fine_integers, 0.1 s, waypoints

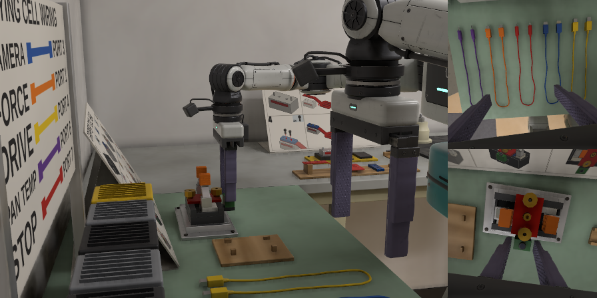R 505 -285 68, 0 0 -100, 9 -100 0, 44. L 373 240 181, 0 0 -100, 17 -99 0, 128. Base. Camera 596 852 420, -7 -97 -21, -100 8 -2
50542,-28511,6839,31356,1416,63,4419,37329,23999,18078,31278,2678,26,12800,0,0,0

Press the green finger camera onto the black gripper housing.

50284,-28454,8978,31412,1391,14,4419,37284,23951,18079,31276,2680,31,12800,-3,-1,2
